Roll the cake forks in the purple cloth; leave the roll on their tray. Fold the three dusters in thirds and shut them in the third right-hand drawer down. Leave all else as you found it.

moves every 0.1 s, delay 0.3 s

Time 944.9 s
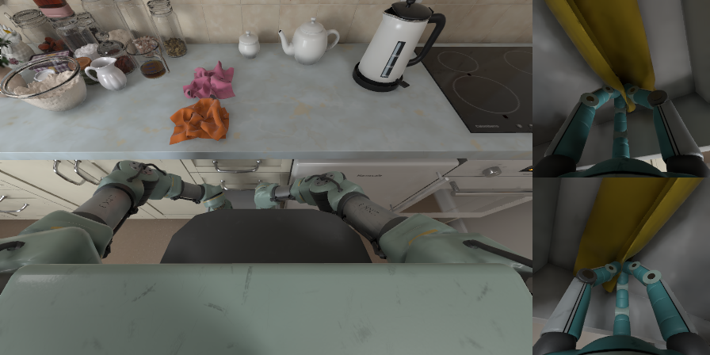C560 R503718326500600504499496600000t500492648i506505649m496505648e545607300 L455718325500600505501505400000t500510648i505494648m495495647e423599303 E500560

R500499498501493500500t500518487i476485478m522485479 L500499499500508501500t500482487i479515480m520514481e499504496
R499499498501490500500t500496497i501499494m497499495 L500499498500512501500t500503496i503501495m497501496
R499499498501489500500t500487499i512506498m485506499 L500499498501513501500t500511499i514494499m486494500
R497498498501488500500t500485500i514507499m483506500 L501498498502513501500t500512500i516493500m484493501
R497496498502487499500i513507501m486507501 L502497498502512501500t500511501i516492502m486493502
R497495498503487499500t500496501i506503501m495503501 L501496498503511501500t500504501i512495502m495497501
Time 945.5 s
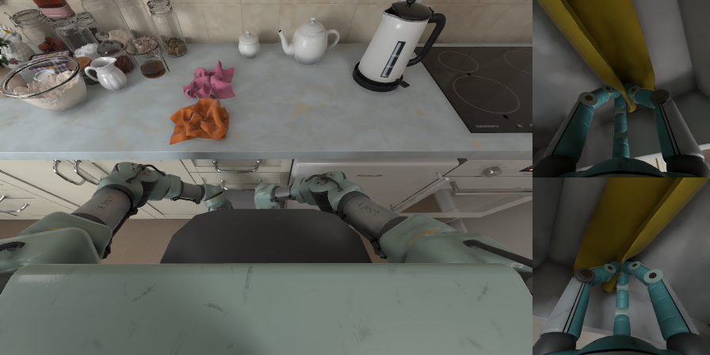C560 R503718325500600505491495599001t500490646i507505646m495505645e545607300 L455718325500600505491505401003t500512645i506495645m494496645e422600302 E500560

R497496497503487499500t500501500i501500500 L501496498503511501500t500500501i503499501
Rt500504498i495497498m506497498 Lt500494498i491505497m509505497
R499498498501496500500t500510496i486492494m514492494 Lt500484493i477512489m521512489
Rt500513495i483490492m517490491 Lt500477488i470517482m529516481
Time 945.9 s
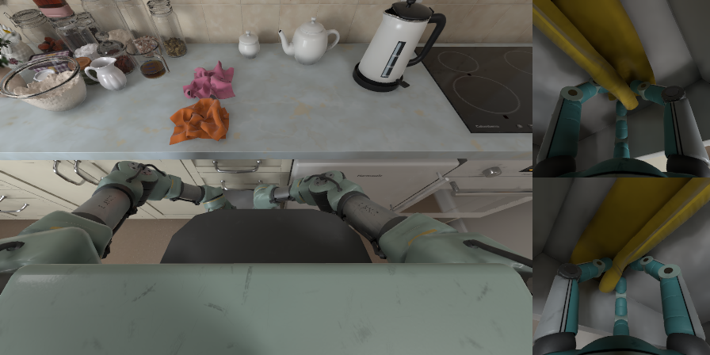C560 R501718325500600508476493597030t500477647i520512646m480512647e545607301 L455718325500600508477507403033t500524646i523487646m480489646e422599302 E500560

Rt500509496i489494494m511494494 Lt500486493i482510490m517510489
Rt500503500i497499500m502499500 Lt500495499i494503498m506503497
Rt500499501i502501502m498501502 Lt500499500i498501500m502501500
Rt500498502i504502503m496502503 Lt500500502i501499502m500499502
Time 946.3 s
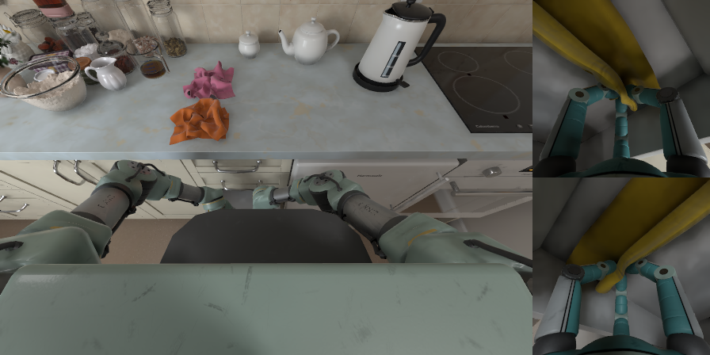C560 R501718325500600509470491595003t500487643i507504641m493504641e545607301 L455718324500600509472509404002t500511642i507496640m494497640e422599302 E500560

Ri504502503m496502503 Lt500502501i502499502m499499502
Rt500498502i504502503m496502503 Lt500502501i503498502m498498502
Rt500498501 Lt500502501i503498502m498498502
Rt500499501i502501501m498501501 Lt500502502i503498502m497498502
Li503498502m497498502
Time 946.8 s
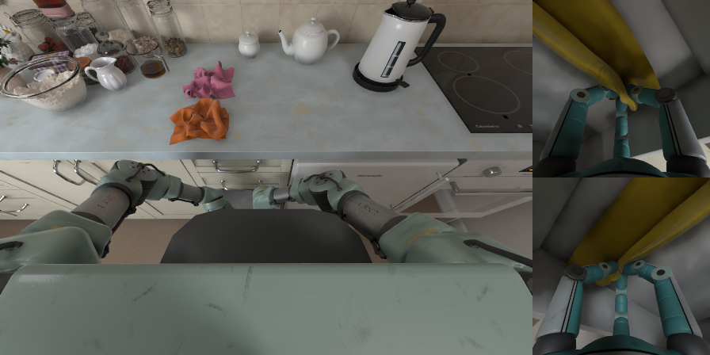C560 R501718325500600509470491595010t500485645i510506644m489506644e545607301 L455718324500600509472509404007t500513644i510495643m492495643e422599302 E500560

Lt500501501
Ri501500501
hold
Rm499501501
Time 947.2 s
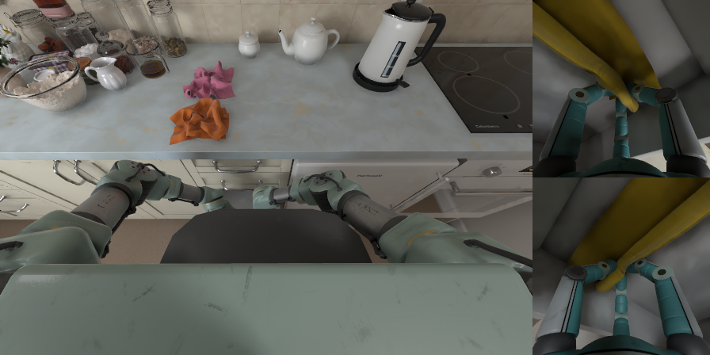C560 R501718325500600509470491595014t500484646i513507646m487507645e545607301 L455718324500600509472508404014t500516646i513492645m488493646e422599302 E500560

R501498500500499500500t500499500i501501500m498501501 L501498499500502500500t500501501i501499501m498499501
R500496500501497500500t500495501i505503500m495503501 L501496499501504501500t500505501i505497501m495497501
R499495500501495499500t500491501i509505501m491505501 L502495499501505501500t500509500i508495501m490495501
R498494499502494499500t500490501i509505501m491505501 L502495499501506501500t500510500i509495501m490494501
R498495499501495499500 L501496499501505500500m493496500
R499496499501497500500t500497500m497502500
R500496500501498500500 L500495499
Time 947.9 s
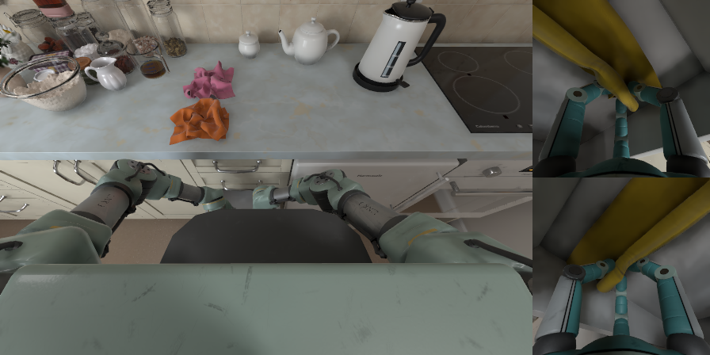C560 R501717325500600510466491594031t500476647i520512647m480512647e545606301 L455717324500600510467509406030t500524646i520488646m480489647e422598303 E500560

R500492499 L501491499501501500500
R500488498501499500500 L501487499
R501485498501499500500 L501485498502502501500
R501484497502498500500 L501485498
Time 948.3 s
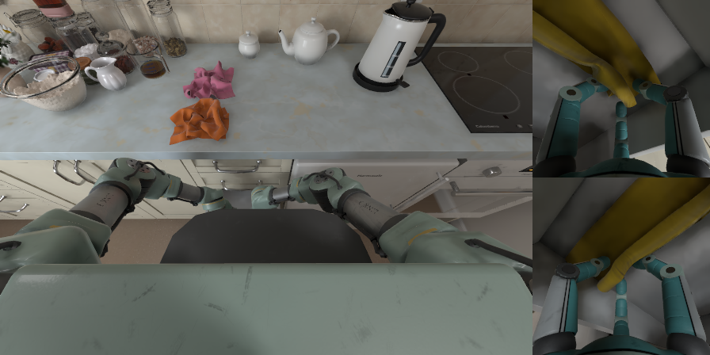C560 R500716325500599511463490592037t500473647i523513647m477513647e545605302 L455716324500599510465510407037t500527647i523487647m477487646e421597303 E500560

R501484498 L501485497502502501500
R500485498 L501484498
R500485498501499500500 L501484497
R500487498 L501487498501501500500
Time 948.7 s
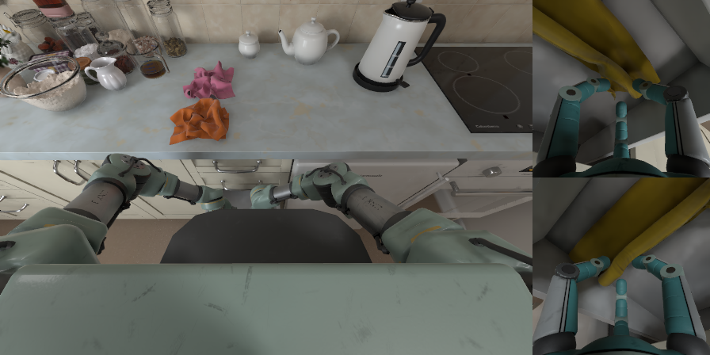C560 R500711325500599513461488592037t500473647i523513647m477514647e549602305 L456711324500599512463511408038t500527647i523487647m477487646e418594305 E500560

R500491498501499500500 L500491499
hold
hold
hold
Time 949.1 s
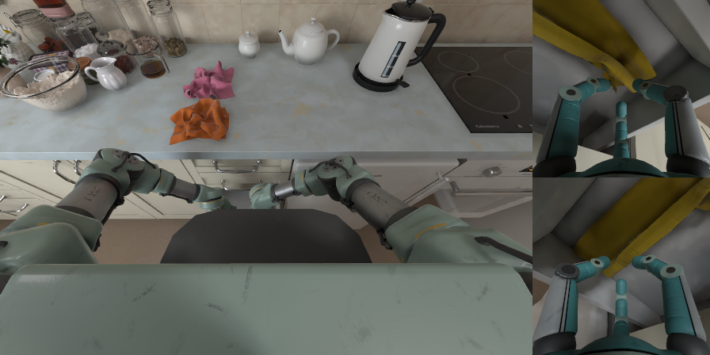C560 R500707324500599514460487591037t500473647i523513647m477514647e550600308 L456707324500599514461512409038t500527647i523487647m477487646e416591306 E500560

R503495497 L504502496499496500500t500497500i497502500m503502500
R504492496500499500500 L508504493498491499500t500488500i490506500m510506500
R506489495 L511506490497488499500t500492497i489506496m510506496
R506488495500498500500 L510506490498487499500t500498500i497502500m502501500
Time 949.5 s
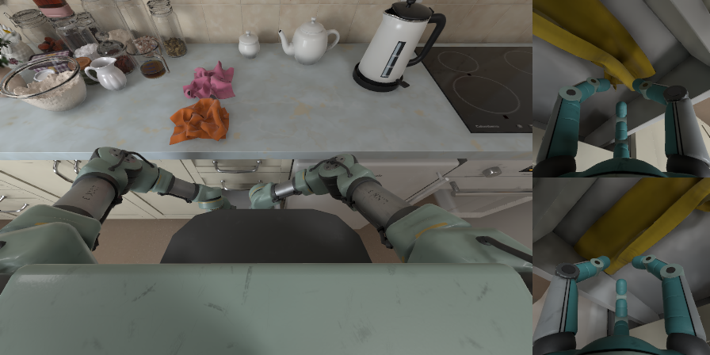C560 R500706324500599514460487591037t500473647i523513647m477514647e551599308 L456707323500599513463512408034t500525647i522487647m478487647e416591306 E500560

R506488494 L510506490498487499500t500498500i498501500m502501500
R506488494 L511507490498487498500t500487495i485509492m515508493
R506488494500499499500 L511506490497486498500t500498501i498501501m501501501
R506489495500498499500 L510507490497487498500t500497499i495503498m505503498
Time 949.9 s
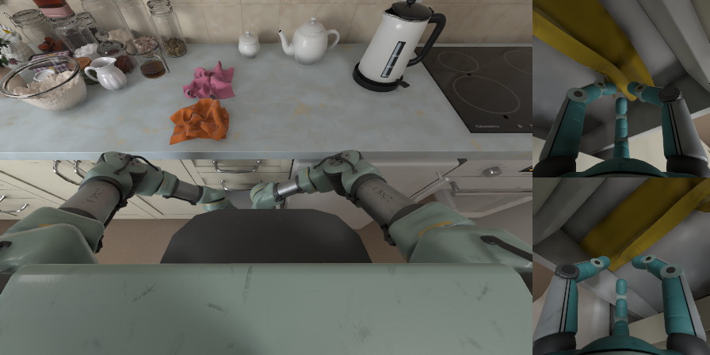C560 R502703323499599514458487590037t500473647i523513647m477514647e554597310 L459709320499599511476510403021t500519646i515491646m484491646e418595304 E500560

R505491496 L508507492498489499500t500488494i485509490m515509490
R504493497500498500500 L505509494499493500500t500498499i497502499m503502499
R503493497 L503510496499495500500t500492496i490505494m510505494
R503494497500498500500 L502510497499495500500t500506503i507495504m493495504
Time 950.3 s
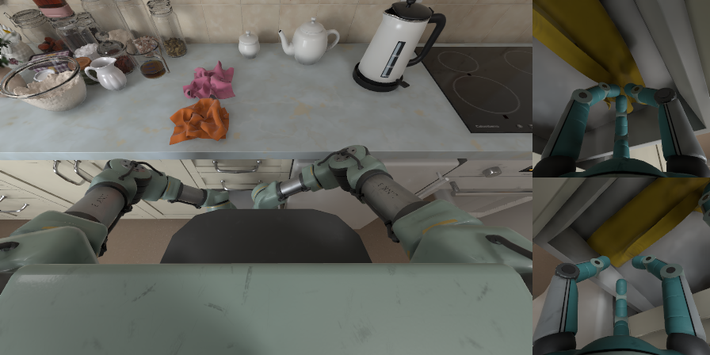C560 R503699321500599514457487589037t500473647i523513647m477514647e557595311 L463712317500600507492507401000t500510643i506497642m493497642e420598302 E500560

R503494498500498500500 L503510497499495499500t500505503
R503495498 L503509497499495500500
R502495498500499500500 L502506498m497498502
hold
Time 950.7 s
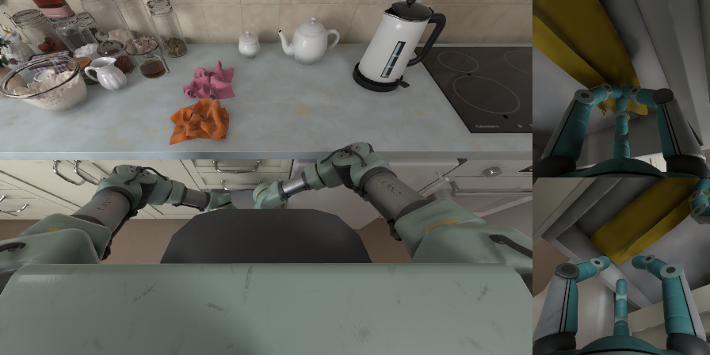C560 R504697320500599514455487588037t500473647i523513647m477514647e558594312 L464717316500600506499506400010t500514646i511494645m489494645e422602300 E500560

hold
hold
hold
L500499499
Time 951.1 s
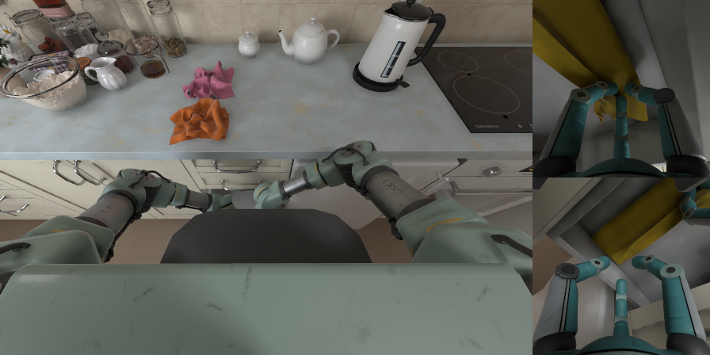C560 R505697320500599514454488588037t500473647i523513647m477514647e559593313 L464718316499600505501505400013t500515646i513493646m487493647e423603299 E500560

L500500500
hold
L500500499
L500500499
L500501499
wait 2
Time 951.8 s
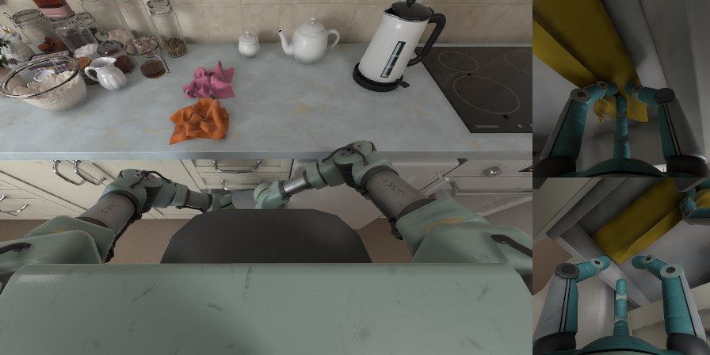C560 R505697320500599514454488588037t500473647i523513647m477514647e559593313 L464719316499600505501505400013t500515646i513493646m487493647e424604299 E500560

hold
Lt500505500i504497500m496498500
L500499502t500513500i512493500m489493500
L500500505500500499500t500521500i518489500m482489500
L500500506t500525500i522487500m478487500
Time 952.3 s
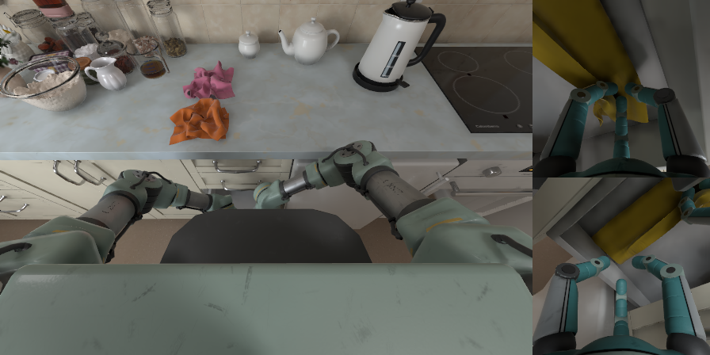C560 R505697320500599514454488588037t500473647i523513647m477514647e559593313 L464719316499600505501505400015t500516646i513493646m486492647e424604299 E500560

L500500505t500526500i524486500m476486500
L501500503501500500500t500523500i522488500m479488500
L501500502t500520499
L501501501t500516499i511494500m491495500
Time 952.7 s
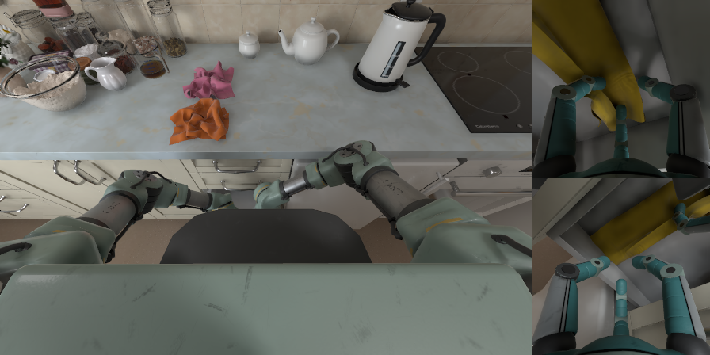C560 R505697320500599514454488588037t500473647i523513647m477514647e559593313 L464719318500600505501505400067t500542647i535479646m464479647e425604299 E500560

L500501501t500513499i505497500m497498500
L500500501i501499500
L500499502
L500499502501500500500t500502500
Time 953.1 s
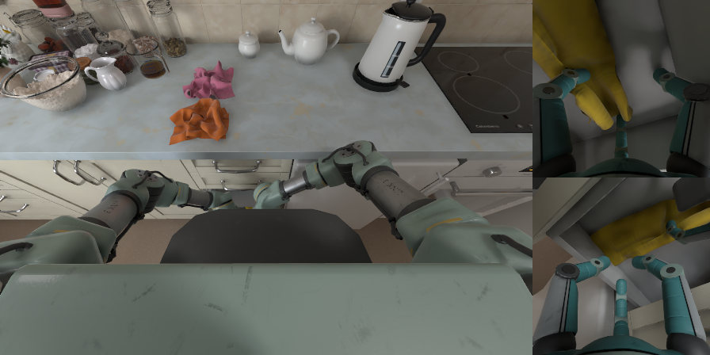C560 R505697320500599514454488588037t500473647i523513647m477514647e559593313 L464720320500600505501505400103t500561646i551471647m450471647e425604299 E500560

L500500503t500499500
L500500503t500497500
L500500504t500494501
L500499504t500492501
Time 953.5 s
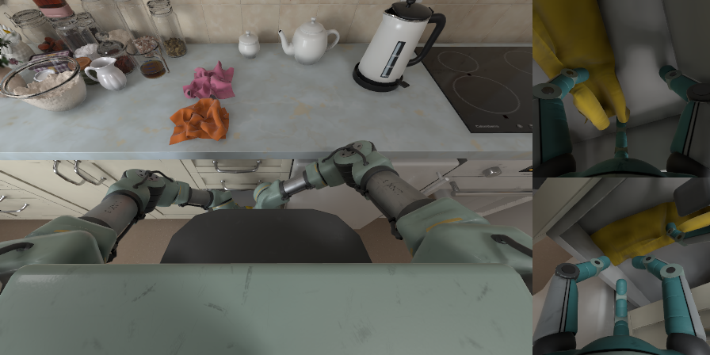C560 R505697320500599514454488588037t500473647i523513647m477514647e559593313 L464720321501600505501505400106t500566646i551471647m450471647e426604300 E500560

L500499505t500492501i499500500
L500499505502500500500t500492501
L500499505t500492501
L500499504
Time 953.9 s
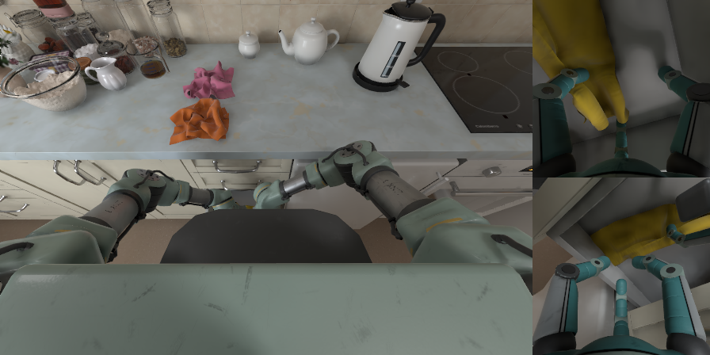C560 R505697320500599514454488588037t500473647i523513647m477514647e559593313 L464720322501600505501505400103t500563646i550471646m450471647e426604300 E500560

L500500504t500493500
L500500504
L500499505t500495500
L500499505
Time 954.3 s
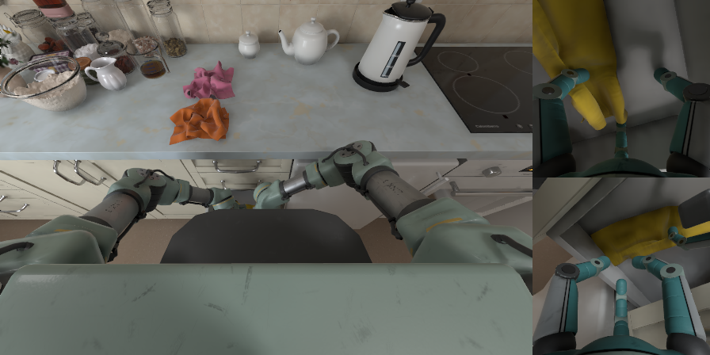C560 R505697320500599514454488588037t500473647i523513647m477514647e559593313 L464720323501600506501506400099t500557646i550471646m450471647e427604300 E500560

L500499505502500500500t500498501
L500499504
L500499504
L500500504t500498500
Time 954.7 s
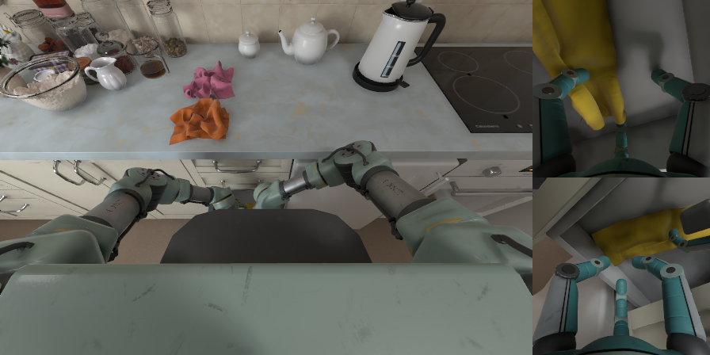C560 R505697320500599514454488588037t500473647i523513647m477514647e559593313 L463719325501600506501506400099t500557647i550471646m450471647e427604301 E500560

L500500504
L500499503
L500499502t500498500
L500499501502500501500
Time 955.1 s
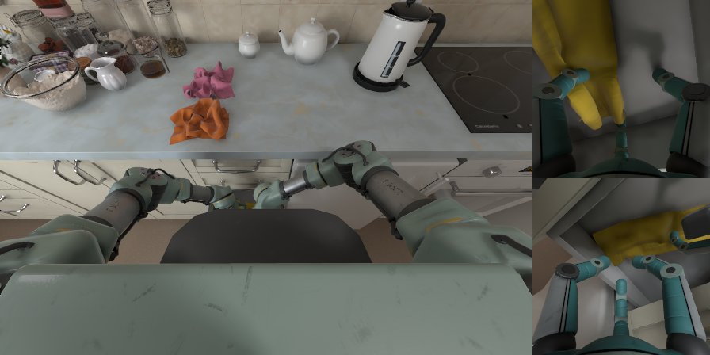C560 R505697320500599514454488588037t500473647i523513647m477514647e559593313 L463719326501600506501506400100t500558647i550471646m450471647e428603301 E500560

hold
Lt500499500
L500500500
hold
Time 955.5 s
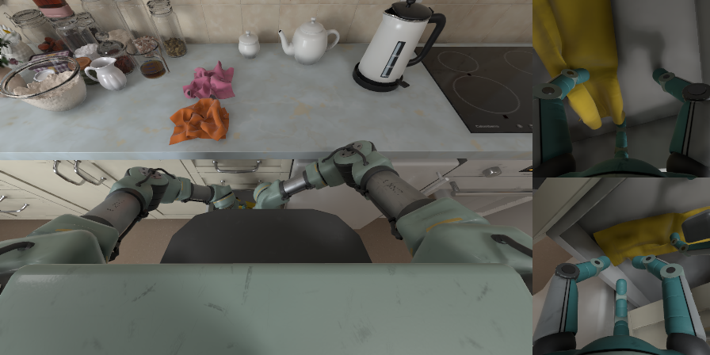C560 R505697320500599514454488588037t500473647i523513647m477514647e559593313 L463719327500600507501507400099t500557647i550471646m450471647e428603301 E500560

hold
L500500499
L500498499500500500500t500497500i499501500
Lt500490500i492505500m507504499
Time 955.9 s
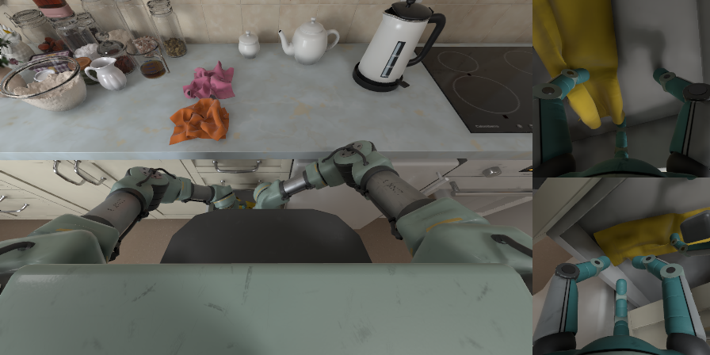C560 R505697320500599514454488588037t500473647i523513647m477514647e559593313 L463719327500600507501507400100t500558646i550471646m450471647e428603301 E500560

L500497499501500500500t500488500i489506500m509506499
L500495498502500500500i489506500m510506500
L499492498503500500500t500493500i490506500m511506500
L499490498t500489500i490506500m511506500
L499489498502500500500t500489500i490506500m510506500
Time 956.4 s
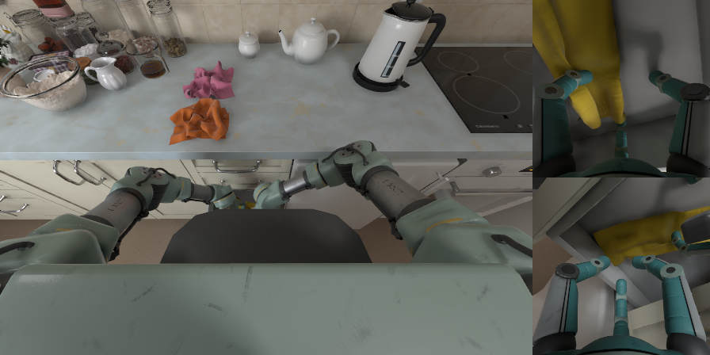C560 R505697320500599514454488588037t500473647i523513647m477514647e559593313 L463719327500600508501508400079t500547646i540476647m458476646e427603301 E500560

L500489499t500488500i490506500m510506500
L500489499502500500500t500488500i490506500m510506500
L500489499t500488500i490506500m510506500
L500489497502500500500t500488500i490506500m510506500
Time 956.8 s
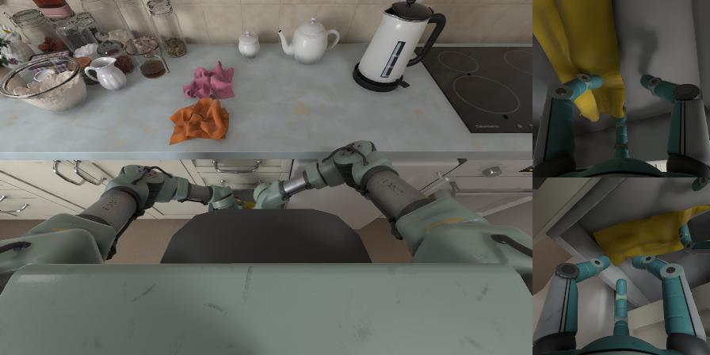C560 R505697320500599514454488588037t500473647i523513647m477514647e559593313 L463716327500599510501510401056t500536647i530482647m468482647e424601302 E500560

L499489498502501500500t500496499i495503498m505503498
L498489498502503500500t500485493i481511490m519511490
L497489498501504501500t500498500i498501500m503502500
L497490497501505501500t500489496i487508494m513508494
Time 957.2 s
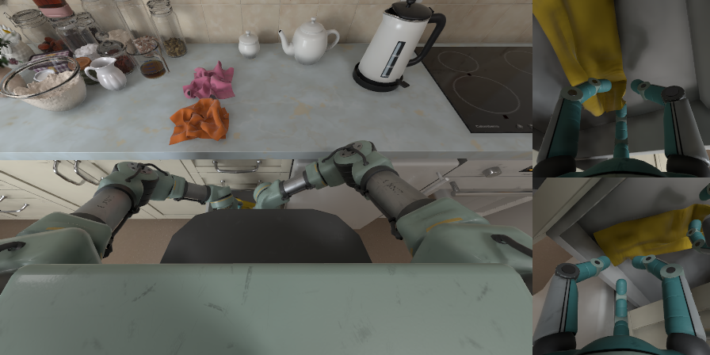C560 R505697320500599514454488588037t500473647i523513647m477514647e559593313 L463712326500599513500513401027t500521646i518489646m481489646e422599302 E500560

L497490497501506501500t500504504i506497505m495497505
L497490497502506501500t500494497i492505496m508504496
L497489498501506501500t500506503i508495504m493496504
L497490498501506501500
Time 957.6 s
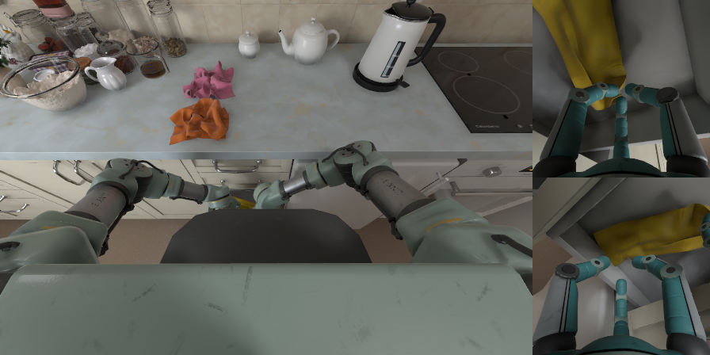C560 R505697320500599514454488588037t500473647i523513647m477514647e559593313 L462710326500599514496514401005t500512643i508495642m491495642e419597303 E500560

L497490498501506501500m493496504
L497490497502506501500
L497489498502505501500
L497490498501505501500
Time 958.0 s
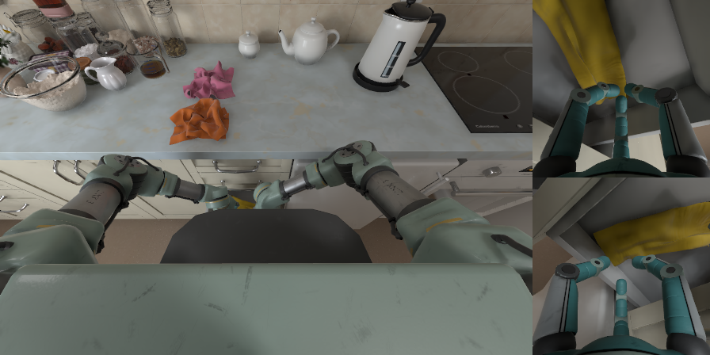C560 R505697320500599514454488588037t500473647i523513647m477514647e559593313 L461706325500599515487515402018t500517646i514492646m486492646e417594304 E500560

L498491498501505501500
L498493498501505501500
L499494498
hold
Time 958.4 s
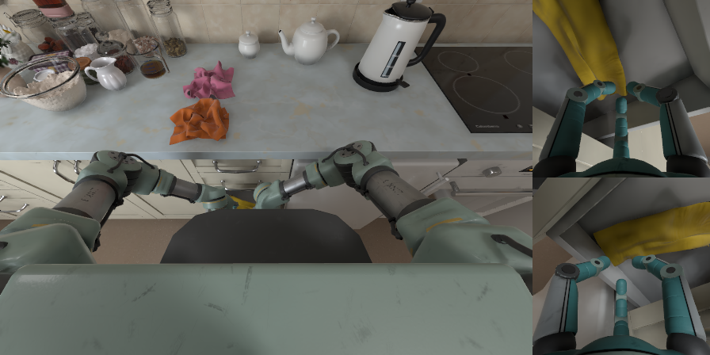C560 R505697320500599514454488588037t500473647i523513647m477514647e559593313 L460703325500599517482517403020t500518647i516491646m485491646e415591305 E500560

hold
hold
L502501501500498500500t500495500i497502500m504502500
L504504503500496499500
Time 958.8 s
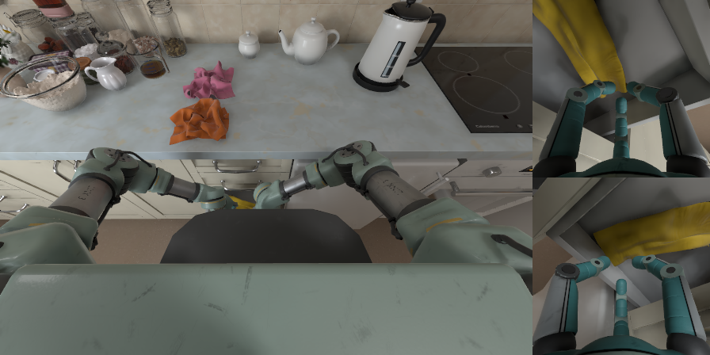C560 R505697320500599514454488588037t500473647i523513647m477514647e559593313 L459702325500598518478518404020t500518647i516491646m485491646e414590305 E500560

L507507505501493499500i496502500
L508510507501491498500t500497498i496503498m505503497
L509511508502490499500t500491495i488507493m512507493
L510512509502490498500t500500501i499500501m500500501
L510511509502490498500t500503502
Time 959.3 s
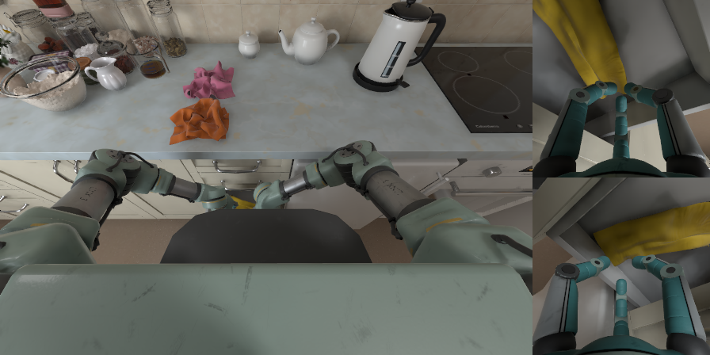C560 R505697320500599514454488588037t500473647i523513647m477514647e559593313 L461704326500598518485518403010t500513646i512493646m489494646e416593305 E500560

L510512508501490498500
L507513506501493499500i502499501
L504515503
L502516502
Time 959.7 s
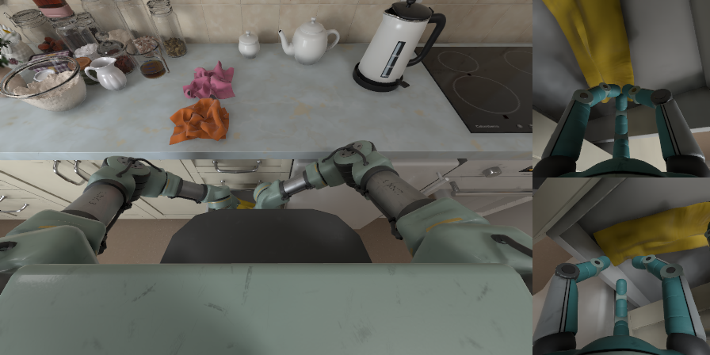C560 R505697320500599514454488588037t500473647i523513647m477514647e559593313 L464709330500598520497520402008t500513646i510494647m490494647e421598303 E500560

L501517501
L502514500
L502510500
L501505500
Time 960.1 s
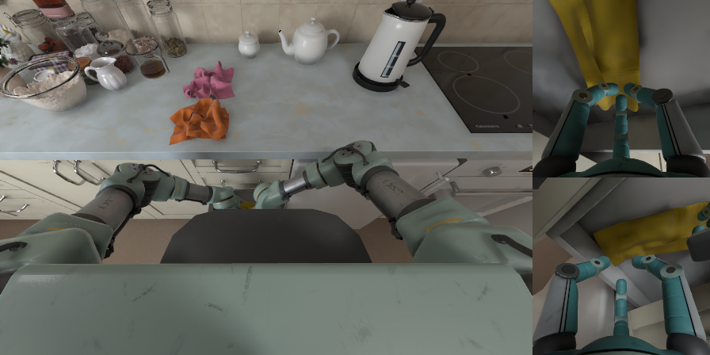C560 R505697320500599514454488588037t500473647i523513647m477514647e559593313 L465714331500598520501520402010t500513646i511493647m489494647e425602301 E500560

hold
hold
hold
hold
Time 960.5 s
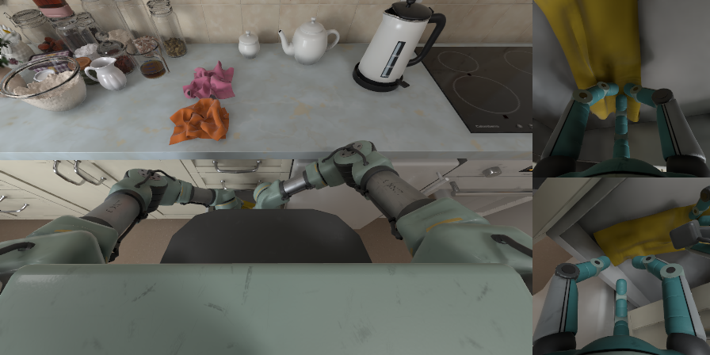C560 R505697320500599514454488588037t500473647i523513647m477514647e559593313 L465718331500598521501521402010t500513646i511493647m489494647e428604300 E500560

L500499499
L500500499
L500501499
L501501499
L500501500
hold
L500500500
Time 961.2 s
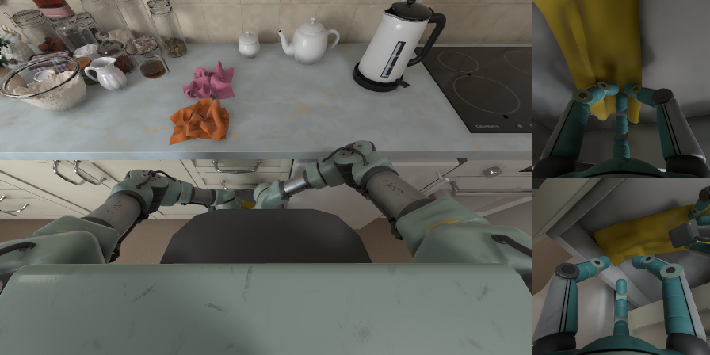C560 R505697320500599514454488588037t500473647i523513647m477514647e559593313 L465719332500598521501521402010t500513646i511493647m489494647e428605300 E500560

hold
hold
Lt500501501
hold
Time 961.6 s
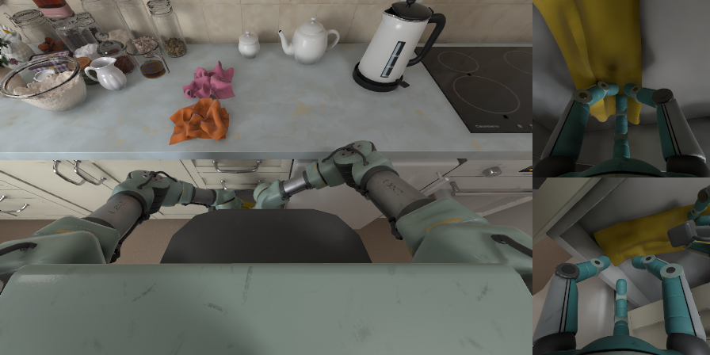C560 R505697320500599514454488588037t500473647i523513647m477514647e559593313 L465719332500598520501520402009t500512646i511493647m489494647e428605300 E500560

L500499498
L500500496t500502501
L499500493
L498501488
L497501485
L496502482t500504502
L496502482499500500500
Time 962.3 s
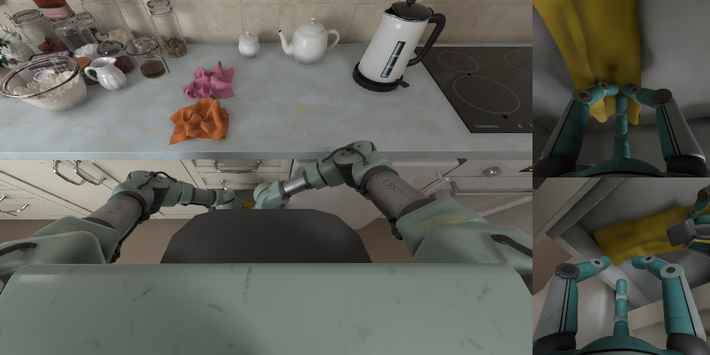C560 R505697320500599514454488588037t500473647i523513647m477514647e559593313 L465719330500598521501521402008t500511646i511493647m489494647e427605299 E500560

L496503481t500506503
L496503481t500507503
L496503480t500508504
L496503481t500510504
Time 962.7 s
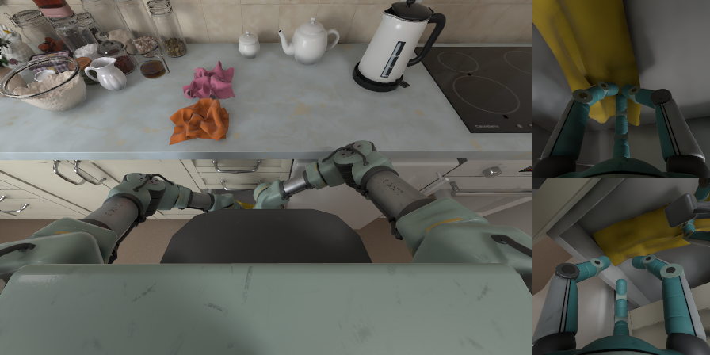C560 R505697320500599514454488588037t500473647i523513647m477514647e559593313 L464720325500598520501520402007t500509645i511493647m489494647e425606298 E500560

L496504483t500511505
L497504486499499500500t500512505
Lt500513506m499500500
Lt500514506
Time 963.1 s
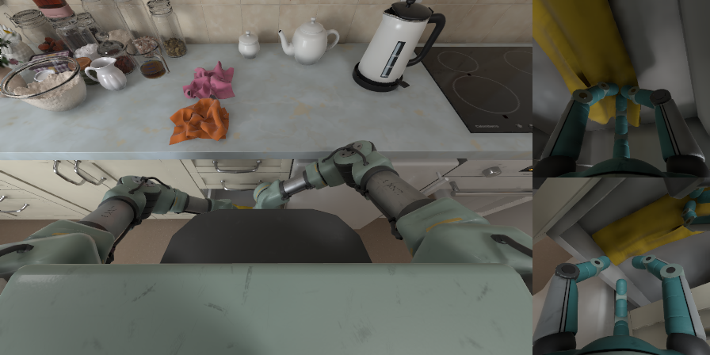C560 R505697320500599514454488588037t500473647i523513647m477514647e559593313 L463720321500598520500520402006t500508644i511493647m489494647e422606296 E500560

Lt500515506
Lt500516506m499500500
Lt500517507
Lt500518507
Lt500519507
L499503496499500501500t500526506i506497500m494497500
